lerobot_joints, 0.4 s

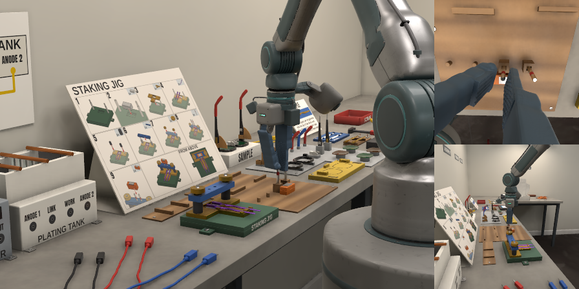R joints 16 37 100 0 43 154, 572 -154 62, 0 0 -100, 17 -99 -1, 15. Torso joints 139. Base. Camera -689 866 454, 81 -55 -21, -56 -83 -1
{"j1.pos": 16.0, "j2.pos": 37.5, "j3.pos": 99.7, "j4.pos": 0.3, "j5.pos": 43.0, "j6.pos": 153.9, "grip.pos": 16, "t1.pos": 139.4, "forward.pos": 0.0, "left.pos": 0.0, "turn_left.pos": 0.0}

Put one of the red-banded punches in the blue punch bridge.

{"j1.pos": 15.9, "j2.pos": 38.6, "j3.pos": 100.4, "j4.pos": 0.5, "j5.pos": 40.8, "j6.pos": 153.8, "grip.pos": 16, "t1.pos": 139.4, "forward.pos": 0.2, "left.pos": 0.0, "turn_left.pos": 0.0}
